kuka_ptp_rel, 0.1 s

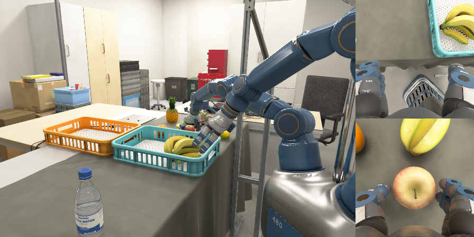R joints 65 49 -29 50 26 43 78, 176 -851 50, 8 -37 -93, -98 -21 0, 83, tips 0 -54 116, 15 52 118, -15 52 117. L joints -46 33 11 113 125 -27 -36, 356 -217 222, 40 -39 -83, -70 -72 0, 115, tips 0 72 115, 15 -71 117, -15 -71 118. Torso joints 45. Camera 717 531 516, -31 -91 -26, -95 32 0

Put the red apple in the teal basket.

R: PTP_REL {A1 0.28, A2 0.67, A3 0.10, A4 -0.69, A5 0.12, A6 -0.01, A7 0.05}
R: GRIP(66.3)
R: SET_thumb({thumb_x 0.0, thumb_y -2.7, thumb_z 0.0})
R: SET_index({index_x 0.0, index_y 2.8, index_z 0.0})
R: SET_middle({middle_x 0.0, middle_y 2.7, middle_z 0.0})
